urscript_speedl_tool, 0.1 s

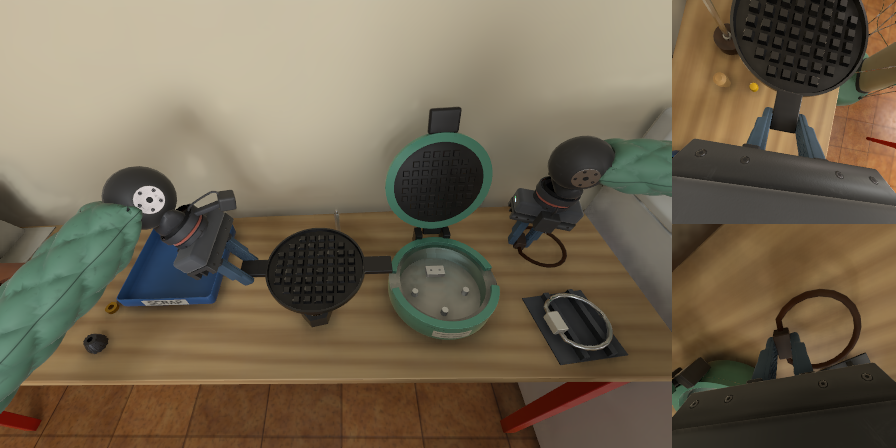R 363 549 420, -10 99 2, 96 10 -27, 19. L -195 457 310, 47 88 -1, -1 0 -100, 32. Camera 601, -6 74 67, 100 7 0

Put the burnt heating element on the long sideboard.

speedl(in_tool([0.014, 0.013, 0.087, 0.06, 0.01, -0.16]), a=5) # right
rq_move(255) # right
speedl(in_tool([0.000, 0.000, 0.000, 0.00, 0.00, 0.00]), a=5) # left
rq_move(203) # left
